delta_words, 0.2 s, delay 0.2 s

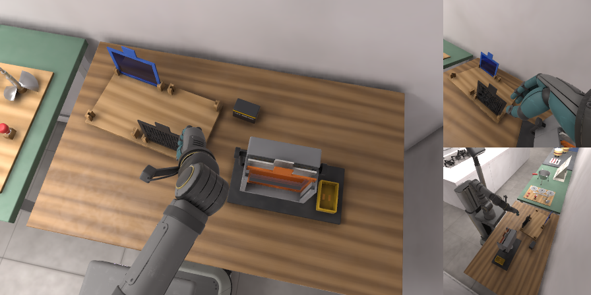R -84 655 244, -36 92 11, 24 -2 97, 15, tips 12 26 104, 18 53 106, 3 53 105. Base. Camera 923, 0 94 35, 100 0 0

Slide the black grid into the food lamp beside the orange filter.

R left 20 down 15 away 10 tipnear 15 ccw 3 tipright 13 open 3t500498500i500502500m500502500 B500500500
